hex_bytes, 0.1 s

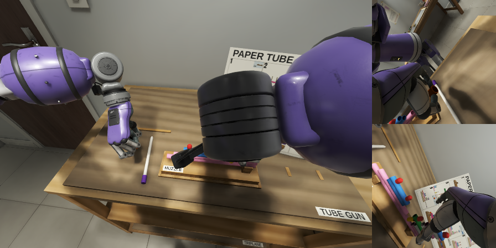R 125 272 208, 50 87 3, -6 0 100, 62, tips 26 -2 126, 15 107 123, 6 44 81, -10 41 73. L -145 362 252, 38 92 3, 12 -8 99, 7, tips 17 -31 106, 18 -61 108, 7 -45 63, -10 -43 56. Base. Head 28 46. Camera 435, 0 72 69, 100 0 0

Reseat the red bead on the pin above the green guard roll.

80080080080080080040F8008008008008008007FD7FD7D0800800800800800800800800800FFF800800800800800800800800800800800800800800800800800
